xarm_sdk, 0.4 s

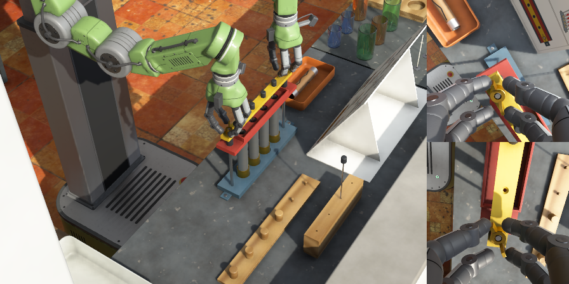R 538 -137 947, 0 0 -100, 99 15 0, 10, tips 18 -14 147, 18 12 147, -18 15 148, -18 -12 147. L 542 124 948, 0 1 -100, 83 -55 0, 10, tips 18 12 146, 18 -15 147, -18 -12 146, -18 14 147. Base. Camera 1269 -1147 2147, -43 56 -71, 82 56 -6
right.set_servo_cartesian([537.6, -136.9, 946.8, -179.8, -0.3, 98.6])
right.set_gripper_position(67)
right.move_thumb(18.5, -13.9, 147.3)
right.move_index(18.4, 12.0, 146.6)
right.move_middle(-18.4, 14.9, 147.8)
right.move_ring(-18.4, -12.0, 146.7)
left.set_servo_cartesian([542.2, 123.8, 948.5, -179.7, -0.2, 56.5])
left.set_gripper_position(70)
left.move_thumb(18.5, 11.8, 146.4)
left.move_index(18.4, -14.6, 147.3)
left.move_middle(-18.4, -12.3, 146.3)
left.move_ring(-18.4, 14.4, 147.4)
base.move(0.0, 0.0, 0.0)

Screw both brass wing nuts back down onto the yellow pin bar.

right.set_servo_cartesian([538.0, -136.4, 946.0, -179.7, -0.3, 98.4])
right.set_gripper_position(0)
right.move_thumb(18.4, -7.9, 145.3)
right.move_index(18.4, 12.4, 146.9)
right.move_middle(-18.4, 5.6, 144.7)
right.move_ring(-18.4, -11.7, 146.8)
left.set_servo_cartesian([542.4, 123.7, 947.7, -179.7, -0.2, 56.5])
left.set_gripper_position(0)
left.move_thumb(18.5, 11.1, 146.4)
left.move_index(18.4, -5.6, 144.3)
left.move_ring(-18.4, 8.0, 146.1)
base.move(0.1, 0.2, 0.0)
